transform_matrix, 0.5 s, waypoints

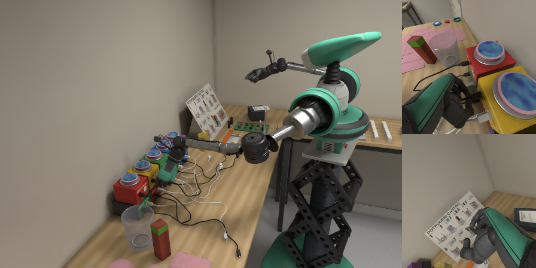R 547 -243 363, 51 72 -47, 76 -63 -16, 16, tips 17 25 107, 17 69 108, 7 44 74, -10 40 66, -21 39 60. L 549 593 103, 50 -9 -86, 27 -93 26, 0, tips 16 -39 106, 19 -54 108, 6 -45 62, -10 -43 56, -22 -42 50. Base. Camera -290 1421 895, 53 -73 -43, -82 -57 -4
right matrix: 0.414 0.756 0.507 0.547 0.271 -0.634 0.724 -0.243 0.869 -0.162 -0.468 0.363; gripper: 0.016; thumb: 0.017 0.025 0.107; index: 0.017 0.069 0.108; middle: 0.007 0.044 0.074; ring: -0.010 0.040 0.066; little: -0.021 0.039 0.060
left matrix: 0.824 0.273 0.496 0.549 0.364 -0.927 -0.095 0.593 0.434 0.259 -0.863 0.103; gripper: 0.000; thumb: 0.016 -0.039 0.106; index: 0.019 -0.054 0.108; middle: 0.006 -0.045 0.062; ring: -0.010 -0.043 0.056; little: -0.022 -0.042 0.050
base: 0.000 0.000 0.000

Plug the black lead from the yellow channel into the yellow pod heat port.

right matrix: 0.417 0.755 0.506 0.552 0.272 -0.635 0.723 -0.242 0.867 -0.164 -0.470 0.361
left matrix: 0.826 0.261 0.499 0.542 0.356 -0.929 -0.102 0.592 0.437 0.262 -0.860 0.111; gripper: 0.005; thumb: 0.018 -0.030 0.107; index: 0.018 -0.064 0.108; middle: 0.006 -0.043 0.071; ring: -0.010 -0.041 0.063; little: -0.021 -0.039 0.058
base: 0.001 0.000 -0.001
